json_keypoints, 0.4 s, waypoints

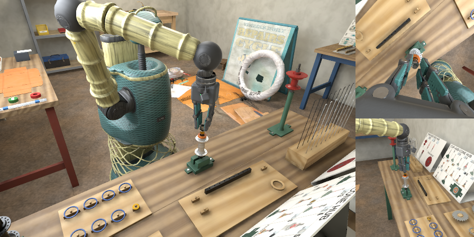R 656 -162 205, 2 -1 -100, -91 -41 -1, 21. Base. Camera 1081 -671 622, -63 58 -52, 67 74 0
{"arm": {"points": [653.5, -161.4, 324.5, 674.1, -153.8, 204.8, 637.0, -170.7, 204.3]}, "base": [0.0, 0.0, 0.000]}

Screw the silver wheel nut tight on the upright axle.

{"arm": {"points": [653.5, -163.2, 324.0, 660.8, -143.6, 204.1, 651.0, -183.1, 203.9]}, "base": [0.0, 0.2, 0.000]}
